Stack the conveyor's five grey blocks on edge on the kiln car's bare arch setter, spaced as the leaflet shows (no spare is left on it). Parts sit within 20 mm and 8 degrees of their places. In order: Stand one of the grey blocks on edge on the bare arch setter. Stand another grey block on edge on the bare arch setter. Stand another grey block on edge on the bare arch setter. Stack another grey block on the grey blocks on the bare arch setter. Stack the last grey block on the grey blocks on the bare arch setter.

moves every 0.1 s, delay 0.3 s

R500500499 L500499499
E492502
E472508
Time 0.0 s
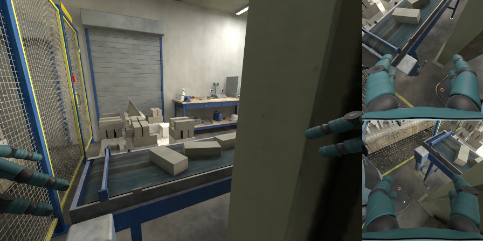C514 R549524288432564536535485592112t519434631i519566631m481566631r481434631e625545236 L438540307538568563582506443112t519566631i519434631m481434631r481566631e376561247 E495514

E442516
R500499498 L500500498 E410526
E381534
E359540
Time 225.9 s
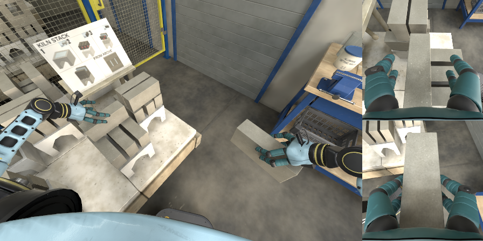C555 R577621307458575550577500564058t518462631i519536631m481536631r481461631e609593204 L402639363545572553575501434107t518561631i519438631m481438631r481560631e385586260 E512554

L541458469500506498500
L529470477
L516482485
L505492492
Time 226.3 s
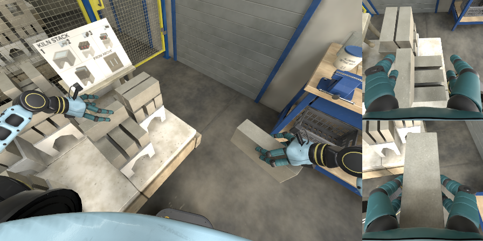C555 R577621307458575550577500564058t518462631i519536631m481536631r481461631e609593204 L417621354549571551571501430106t518561631i519438631m481439631r481561631e381579250 E512554

L500497496500501499500
hold
hold
hold
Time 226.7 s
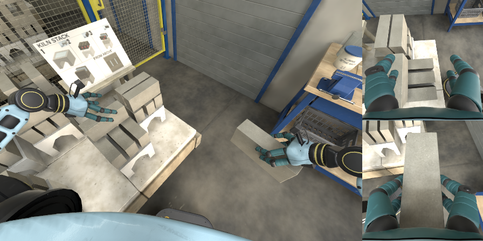C555 R577621307458575550577500564058t518462631i519536631m481536631r481461631e608593204 L424615349551571549569500428106t518561631i519438631m481439631r481561631e381579246 E512554

hold
hold
L497501498
L496502499
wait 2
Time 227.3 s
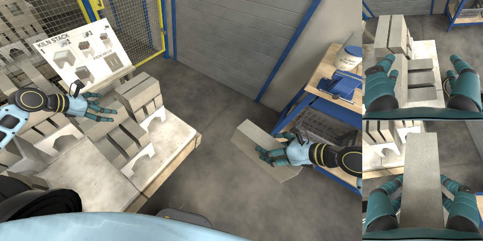C555 R577621307458575550577500564058t518462631i519536631m481536631r481461631e609593204 L424615349551571549569500428106t518561631i519438631m481439631r481561631e381579246 E512554

hold
hold
B500499504
B501498511
B502496519
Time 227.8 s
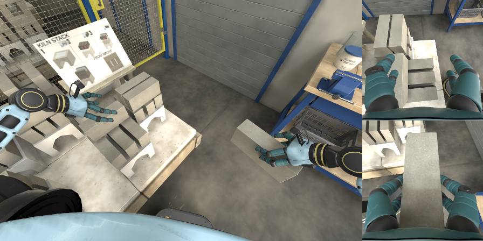C555 R577621307458575550577500564058t518462631i519536631m481536631r481461631e609593204 L423616349551571549569500428106t518561631i519438631m481439631r481561631e381579246 E512554

L498500498 B502493527
R501484495 B503491536
B504490544
R501486495 B505489551
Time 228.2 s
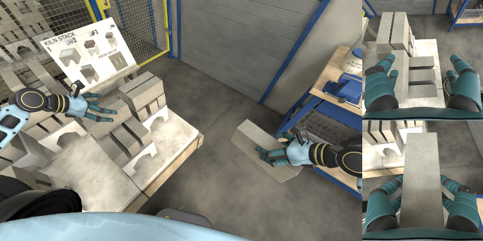C555 R577621307458575550577500564058t518462631i519536631m481536631r481461631e609593204 L423616349551571549569500428106t518561631i519438631m481439631r481561631e381579247 E512554

B505487557
B506486563
B506485568
B507484573
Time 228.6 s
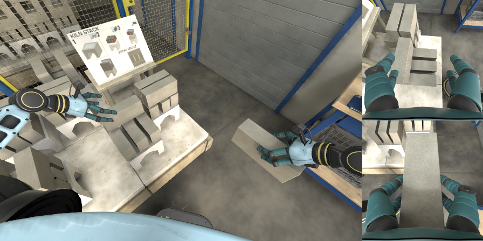C555 R578619307458575550577500564058t518462631i519536631m481536631r481461631e609593204 L423616349551571549569500428106t518561631i519438631m481439631r481561631e381579247 E512554

B507482577
B507482580
B507482582
B508481583
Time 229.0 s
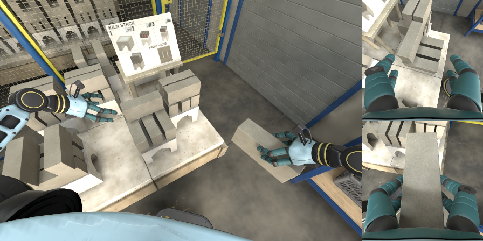C555 R578620307458575550577500564058t518462631i519536631m481536631r481461631e609593204 L423616349551571549569500428106t518561631i519438631m481439631r481561631e381579246 E512554

B508481583
B508481582
B508482581
B508482579
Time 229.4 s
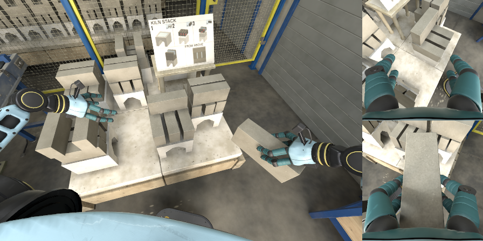C555 R578620307458575550577500564058t518462631i519536631m481536631r481461631e607593201 L423616349551571549569500428106t518561631i519438631m481439631r481561631e381579250 E512554

B507483576
B506484571
B506485566
B506486561
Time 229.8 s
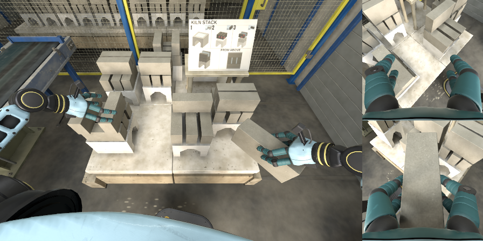C555 R578620307458575550577501564058t518462631i519536631m481536631r481461631e607593201 L423616349551571549569500428106t518561631i519438631m481439631r481561631e381579250 E512554

B505488555
L498499498 B504489548
R499491496501500500500 B503491541
B503493533
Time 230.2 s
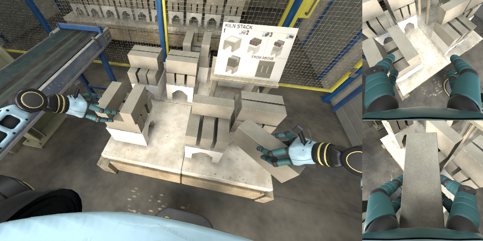C555 R578620307458575550577500564058t518462631i519536631m481536631r481461631e608593202 L423616349551571549569500428106t518561631i519438631m481439631r481561631e381579249 E512554

B502494525
B501496516
B501498508
hold
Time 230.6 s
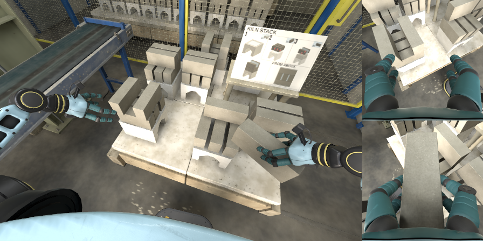C555 R577620307458575550577500564058t518462631i519536631m481536631r481461631e608593203 L423616349551571549569500428106t518561631i519438631m481439631r481561631e381580247 E512554

hold
hold
hold
R498491499501499500500
